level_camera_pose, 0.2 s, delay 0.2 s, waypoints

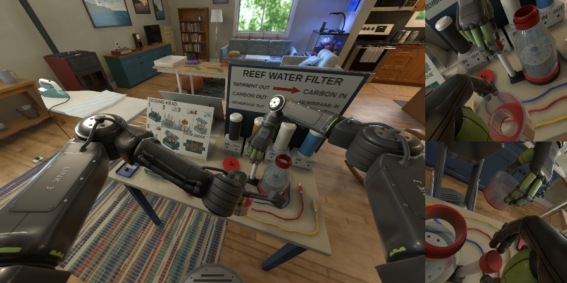R 189 451 400, -2 100 1, -64 0 -77, 40, tips 15 19 124, 24 75 126, 6 74 125, -10 40 66, -21 39 59. L 88 449 230, 16 99 -3, -24 1 -97, 84, tips 15 1 124, 24 -98 126, 6 -98 125, -10 -43 56, -22 -42 51. Base. Head 0 42. Camera 627, -1 67 75, 100 1 0
R547613350498600501436500423040t500500500i500500500m500500500r500500500l500500500 L522612308516599497476501403084t500500500i500500500m500500500r500500500l500500500 B500500500 E500500

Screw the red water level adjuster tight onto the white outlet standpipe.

R548613350499600501454501411041i500501500r500500499 L522612307516599497476501403070t501485501i500508502m500506500r500501501l501500500
